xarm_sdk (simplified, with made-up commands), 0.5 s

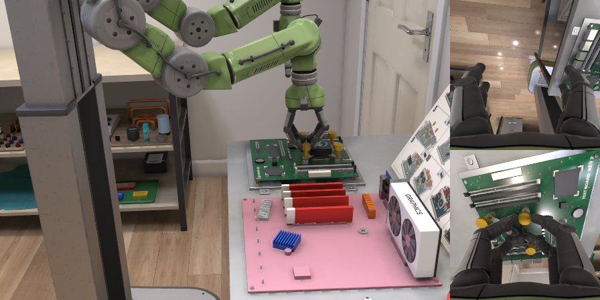R 461 29 68, 5 1 -100, -100 6 -4, 18, tips 18 -17 147, 18 17 147, -18 8 145, -18 -8 144. L 435 357 168, 0 0 -100, 13 -99 0, 126, tips 18 74 147, 18 -74 147, -18 -74 147, -18 74 147. Base. Camera 368 -1186 588, -8 91 -41, 100 7 -4
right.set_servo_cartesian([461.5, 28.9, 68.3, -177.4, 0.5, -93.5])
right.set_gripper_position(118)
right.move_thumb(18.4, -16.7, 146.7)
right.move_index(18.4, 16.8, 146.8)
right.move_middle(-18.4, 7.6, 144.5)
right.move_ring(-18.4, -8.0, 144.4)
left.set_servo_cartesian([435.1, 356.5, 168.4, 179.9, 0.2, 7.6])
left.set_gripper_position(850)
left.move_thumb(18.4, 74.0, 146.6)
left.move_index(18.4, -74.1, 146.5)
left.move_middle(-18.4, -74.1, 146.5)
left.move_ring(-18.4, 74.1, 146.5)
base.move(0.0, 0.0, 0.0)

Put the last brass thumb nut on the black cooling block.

right.set_servo_cartesian([476.5, 16.5, 69.0, -177.9, 1.9, -160.4])
right.set_gripper_position(22)
right.move_thumb(18.4, -13.7, 145.7)
right.move_index(17.4, 13.0, 145.8)
right.move_middle(-18.4, 10.6, 145.5)
right.move_ring(-18.4, -11.0, 145.4)
left.set_servo_cartesian([435.0, 356.1, 168.6, 180.0, 0.2, 7.6])
base.move(0.0, -0.1, 0.0)
